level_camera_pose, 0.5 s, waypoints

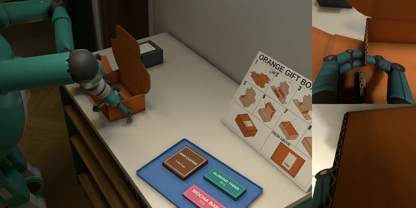R -125 924 1209, 52 80 30, -48 -2 88, 24, tips 0 -21 128, 12 22 130, -12 18 128. L -218 926 1410, 64 70 32, 47 -3 -88, 0, tips 0 9 129, 12 -6 130, -12 -6 130. Base. Camera 947, -1 60 80, 100 1 0
R469731552552580530452498588024t500500500i500500500m500500500 L445731603564570532547497412000t500500500i500500500m500500500 B500500500

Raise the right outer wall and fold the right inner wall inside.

R470731551552580530452499588004t500510498i500489496m500493498 L446733603565569533547497412000t500490493i500511492m500507497
